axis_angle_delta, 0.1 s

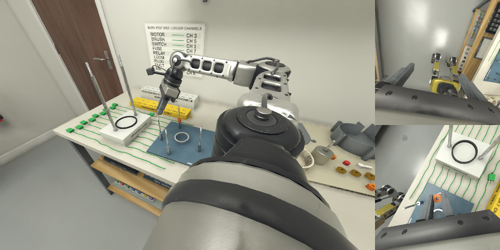R 381 -475 184, 36 30 -88, 65 -76 0, 18. L 300 164 442, 0 0 -100, 0 -100 0, 110. Base. Head -66 38. Camera 75 -79 482, 32 -72 -61, -91 -41 0

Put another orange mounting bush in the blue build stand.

right position: 0.8 0.5 -0.6; rotation: -0.43 -0.77 -0.47 0.1; gripper: 0.0
left position: 0.0 0.0 0.0
head: 0.1 0.0
